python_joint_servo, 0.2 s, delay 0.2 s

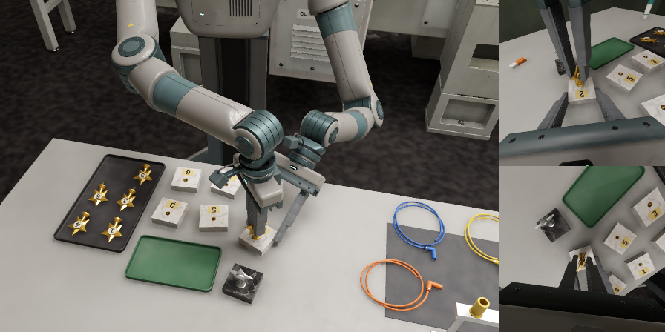R joints 81 -8 -79 48 -105 93 117, 711 114 916, 0 0 -100, -88 -47 0, 20. L joints 24 24 -23 113 -145 70 1, 684 132 869, 65 -44 -62, -56 -83 0, 65. Torso joints 711. Camera 1300 128 1696, -70 -4 -71, -5 100 0
right.servo_j([1.417, -0.146, -1.376, 0.830, -1.830, 1.618, 2.038])
right.gripper.move(0.020)
left.servo_j([0.414, 0.419, -0.404, 1.972, -2.526, 1.225, 0.014])
left.gripper.move(0.065)
torso.move(0.711)

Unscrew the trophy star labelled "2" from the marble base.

right.servo_j([1.440, -0.147, -1.434, 0.822, -1.773, 1.593, 1.026])
right.gripper.move(0.000)
left.servo_j([0.413, 0.420, -0.403, 1.973, -2.525, 1.224, 0.014])
left.gripper.move(0.055)
